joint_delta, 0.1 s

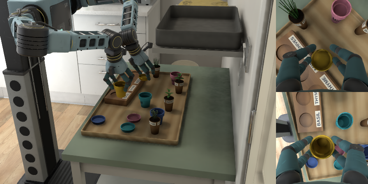R joints 100 60 -110 121 -86 63 -112, 417 -159 129, 5 27 -96, 98 -17 0, 41, tips 19 -28 131, 19 29 131, -19 29 131, -19 -29 131. L joints 100 15 -120 101 -107 79 45, 480 91 80, 32 32 -89, 71 -71 1, 30, tips 19 25 130, 19 -21 129, -19 -34 131, -19 34 131. Torso joints 681. Base. Camera 767 -1352 712, -20 87 -45, 98 22 -2

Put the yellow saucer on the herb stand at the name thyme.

R502501502501503503500485t500507498i500489498m500488497r500512497 L507441513553523532598499t500500500i500500500m500513498r500486498 T498 B500500500
